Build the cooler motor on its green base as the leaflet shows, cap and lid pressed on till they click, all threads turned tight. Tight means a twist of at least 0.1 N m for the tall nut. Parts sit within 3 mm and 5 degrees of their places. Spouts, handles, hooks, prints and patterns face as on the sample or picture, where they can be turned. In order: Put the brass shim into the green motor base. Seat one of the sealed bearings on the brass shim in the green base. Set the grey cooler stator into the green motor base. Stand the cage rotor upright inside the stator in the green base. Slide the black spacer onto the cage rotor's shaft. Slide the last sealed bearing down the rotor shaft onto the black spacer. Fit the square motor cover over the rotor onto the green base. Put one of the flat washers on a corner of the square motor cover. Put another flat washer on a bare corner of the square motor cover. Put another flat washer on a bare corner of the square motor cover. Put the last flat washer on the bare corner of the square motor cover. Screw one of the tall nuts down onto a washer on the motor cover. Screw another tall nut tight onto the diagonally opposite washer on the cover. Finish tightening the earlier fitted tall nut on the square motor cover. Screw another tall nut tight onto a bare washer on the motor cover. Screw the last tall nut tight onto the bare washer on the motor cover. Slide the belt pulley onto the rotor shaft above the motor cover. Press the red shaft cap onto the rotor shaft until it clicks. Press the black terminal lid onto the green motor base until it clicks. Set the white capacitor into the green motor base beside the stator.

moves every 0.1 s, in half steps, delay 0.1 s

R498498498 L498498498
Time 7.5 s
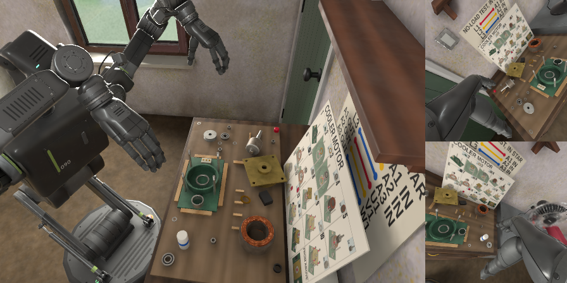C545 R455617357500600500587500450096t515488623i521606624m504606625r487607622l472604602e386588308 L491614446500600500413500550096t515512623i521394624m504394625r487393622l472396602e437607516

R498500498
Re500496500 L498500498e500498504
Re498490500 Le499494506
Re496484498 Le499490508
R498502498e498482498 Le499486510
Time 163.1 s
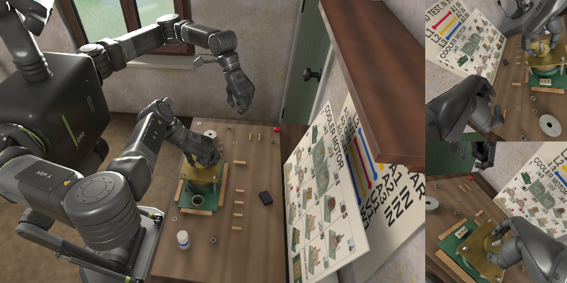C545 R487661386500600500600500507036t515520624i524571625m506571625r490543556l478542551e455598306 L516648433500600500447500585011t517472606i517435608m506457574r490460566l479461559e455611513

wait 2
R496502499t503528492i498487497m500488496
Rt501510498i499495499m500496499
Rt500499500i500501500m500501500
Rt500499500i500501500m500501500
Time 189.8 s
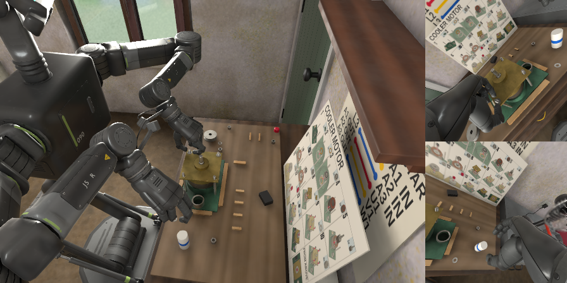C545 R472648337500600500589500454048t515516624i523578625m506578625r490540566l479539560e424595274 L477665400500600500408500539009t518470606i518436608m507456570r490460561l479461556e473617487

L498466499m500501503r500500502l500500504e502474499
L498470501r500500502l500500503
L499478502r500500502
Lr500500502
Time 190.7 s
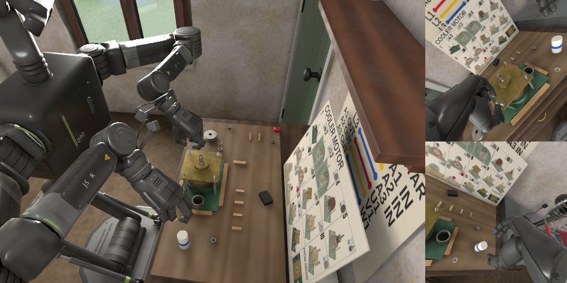C545 R472648337500600500589500454048t515516624i523578625m506578625r490540566l479539560e424595274 L477659400500600500408500539009t518470606i518436608m507457574r490460566l478461559e474613487

R497486495500478500500 L515480525500476500500
R497486491500468500500 L533506549500468500500
R495490482500464500500 L550532571500462500500
R496494478500462500500 L555548581500460500500
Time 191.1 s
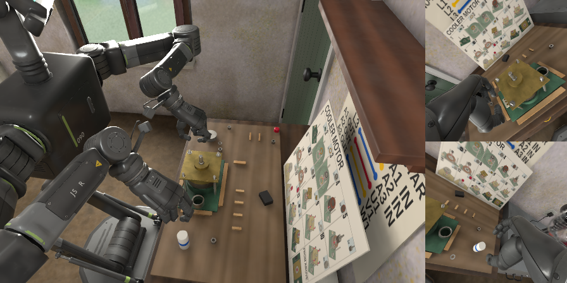C545 R472647336500600500594500466048t515516624i523578625m506578625r490540566l479539560e418596271 L481657405500600500403500525010t518471606i518435608m507457574r490460566l478461559e473612489

R495496476500460500500 L559554584500460500500e467524555
R495498474502460501500 L559556584501460498500e466522551
R494498471502460501500 L556556579501460498500e472520540
R496498472500460500500 L549558573501462498500
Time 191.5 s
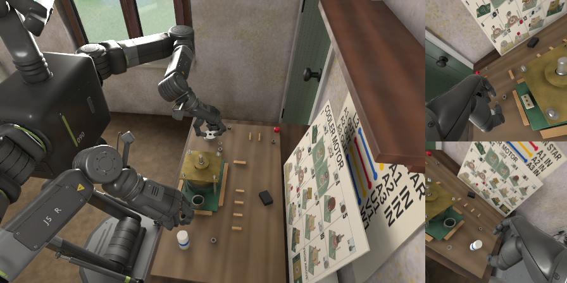C545 R471646330500600500600500496048t515516624i523578625m506578625r490540566l479539560e405601265 L494669423500600500400500494010t518471606i518435608m507457575r490460566l478461559e466617500

R495498474500460500500 L537558552500468500500
R495496474500462500500 L522552531500474500500
R497500476501462498500 L509540513500482500500
R497506480501462498500 L503520505
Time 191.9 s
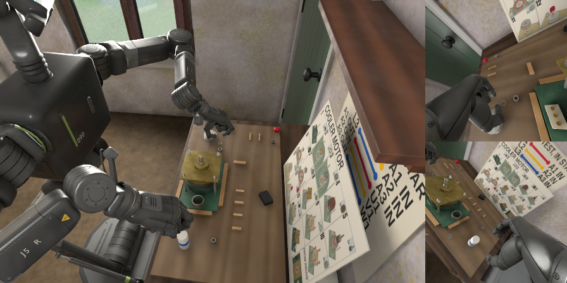C545 R470646325500600500597500522048t515516624i523578625m506578625r490540566l479539560e394605262 L501680432500600500404499473010t518471606i518435608m507457575r490460566l478461559e463622504

R498512487500464500500 L499506502501496498500
R498512493500470500500 L499502502
R498510499500480500500
hold
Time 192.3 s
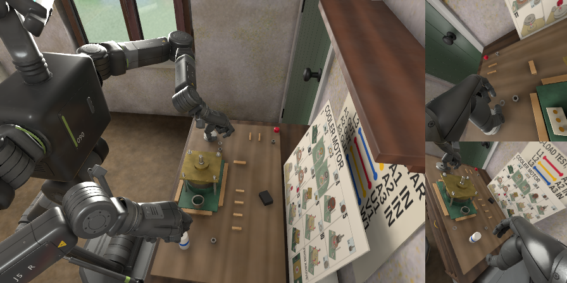C545 R470648322500600500591500542048t515516624i523578625m506578625r490540566l479539560e389608262 L501682432500600500405500470010t518471606i518435608m507457575r490460566l478461559e463624503

hold
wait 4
R499498504
hold
R499498502
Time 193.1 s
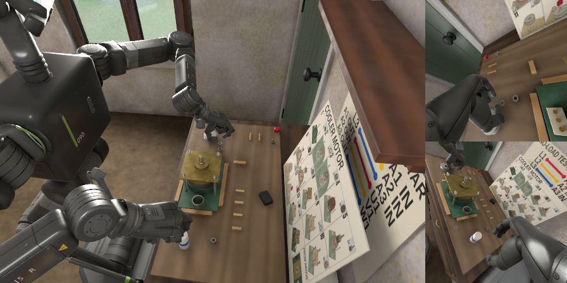C545 R470648322500600500589500546048t515516624i523578625m506578625r490540566l479539560e389608262 L501682432500600500404500470010t518471606i518435608m507457575r490460566l478461559e463624503

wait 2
L500512500
L500524500
L500530500
L500524500
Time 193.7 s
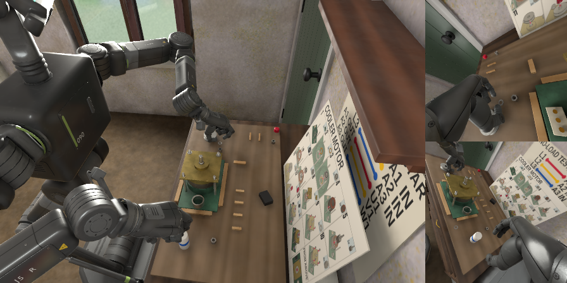C545 R470648323500600500589500546048t515516624i523578625m506578625r490540566l479539560e389608262 L501684432500600500404500470010t518471606i518435608m507457575r490460566l478461559e463625502

L500516500
R499498502
hold
hold
